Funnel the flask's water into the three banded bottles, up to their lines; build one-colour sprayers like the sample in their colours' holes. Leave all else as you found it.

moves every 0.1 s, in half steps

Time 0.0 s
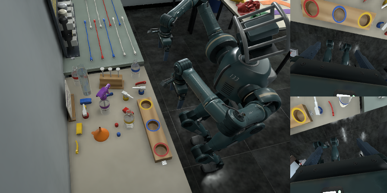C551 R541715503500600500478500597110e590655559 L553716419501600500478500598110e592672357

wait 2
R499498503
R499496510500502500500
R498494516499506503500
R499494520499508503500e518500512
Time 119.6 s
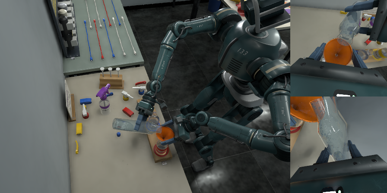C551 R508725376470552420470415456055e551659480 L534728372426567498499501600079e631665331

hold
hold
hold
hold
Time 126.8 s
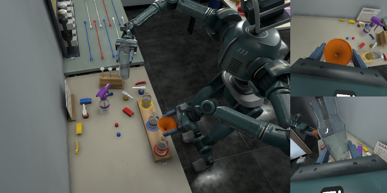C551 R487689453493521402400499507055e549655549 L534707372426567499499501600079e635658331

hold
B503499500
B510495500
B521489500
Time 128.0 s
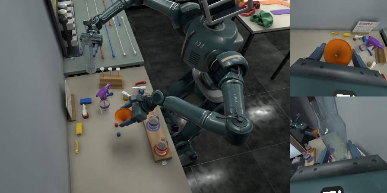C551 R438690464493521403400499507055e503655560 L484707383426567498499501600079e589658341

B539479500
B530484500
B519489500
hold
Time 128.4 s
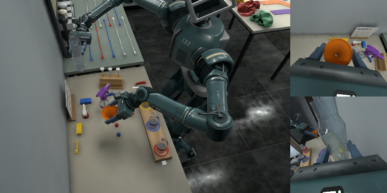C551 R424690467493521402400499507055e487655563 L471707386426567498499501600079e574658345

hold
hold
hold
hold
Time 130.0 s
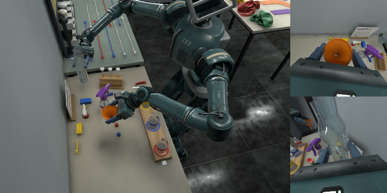C551 R424715468493521402400499507055e485670560 L472707386426567498499501600079e574658345

R498578504
R498568501e496536476
R498556501
R498542501
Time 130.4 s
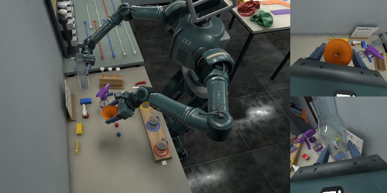C551 R424731469492521402400499508055e484679555 L472707386426567498499501600079e574658345

R499528503
R498516501
R500506500
hold
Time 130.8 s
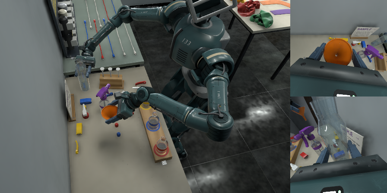C551 R424734469492521402400499508055e484682553 L472707386426567498499501600079e574658345

R500500500
hold
hold
hold
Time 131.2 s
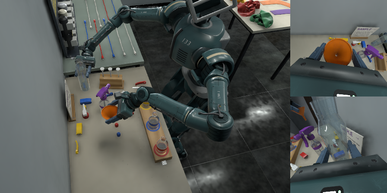C551 R424734469492521402400499508055e484682553 L472707386426567498499501600079e574658345

R502508499501500497500
R502520499
R502530499
R500530500
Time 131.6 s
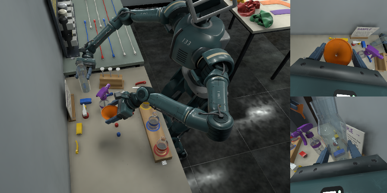C551 R424738468493521403400500508055e484685552 L472707386426567498499501600079e574658345

R501524502
R500514500
hold
R500502500
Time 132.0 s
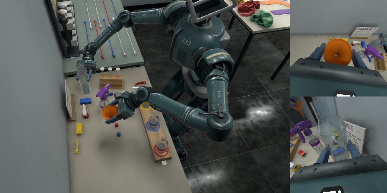C551 R424742468492521403400500508055e484688550 L472707386426567498499501600079e574658345

hold
hold
R498502501501500497527 L497496514512498497500
R499502503 L492490532526494492500
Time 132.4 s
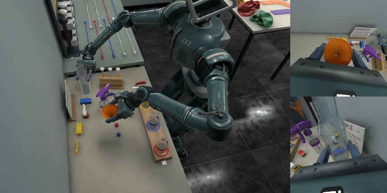C551 R424742469493521403400501508055e484688550 L472706388427568502498495600079e573658345

R502498513 L485482556547486483500
R503492527 L478476579565480476500
R504480550 L478472597574478467500
R509466564 L480472603577476461500
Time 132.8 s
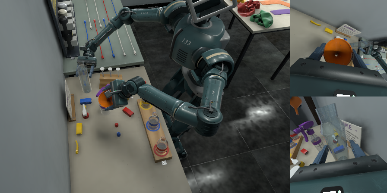C551 R425739476492521403400501508073e485686555 L468701405439575526478452585079e564655348

R513442556499500503500 L485474607577474456500e438494527
R515416533499498503500e514438558 L487476610574474453500e440500528
R517396511501496504500e517428547 L490480610571474448500e439506531
R519386497499494506500e517428539 L494484610567476446500
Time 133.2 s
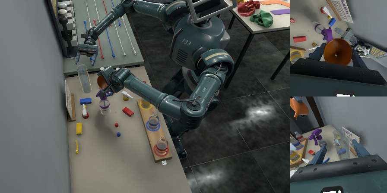C551 R427723483493521403400499507082e488673567 L465697426455572553447431549079e550655354

R522388490498492511500 L496488606562478442500
R526398488497488517500 L498490598556480443500
R530414484493480526500 L498494573540486456500
R538430482493474536500 L499496546524492472500
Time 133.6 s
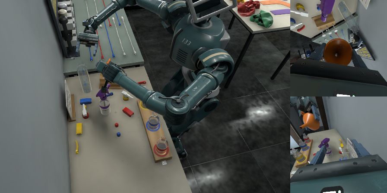C551 R434700480501517402402483496082e492663573 L464694447473560576416447512079e539660361

R546450479489468548500 L499498520512498485500
R552466477481462558500 L499500506
R558484476474458565500e485524481
R562492473468456572500
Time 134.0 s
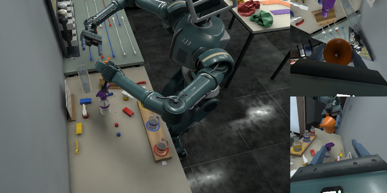C551 R444693476520509402419446478082e491665572 L464694448476558578414451510079e537662362

R564496474462458573500
R561498476457462569500
R558496478456466563500
R552496480457472555500
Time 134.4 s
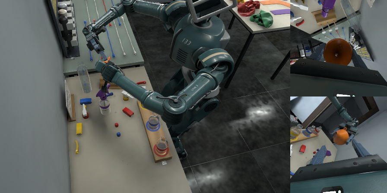C551 R457692471546497411463408484082e488673566 L464694448476559577414451510079e537661362

R531498489472484533500
R511500498489494512500
hold
hold
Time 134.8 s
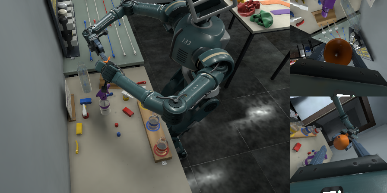C551 R461692470553493415478403495082e487676564 L464694448476559577414450510079e537661362

hold
hold
hold
R502500499
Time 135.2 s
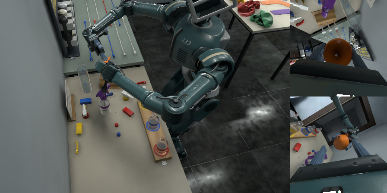C551 R461692469553493415478403495082e487675564 L464694448476558577414450510079e537661362

hold
hold
hold
R509496492498502501500e499492503
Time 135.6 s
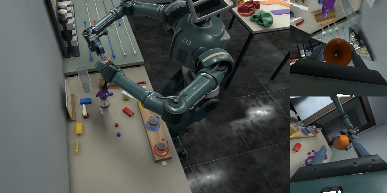C551 R462692469553493415478403495082e487675564 L464694448476559577414450510079e537661362

R519494482497504502500
R529492471497504502500
R530490463496504501500
R527492461
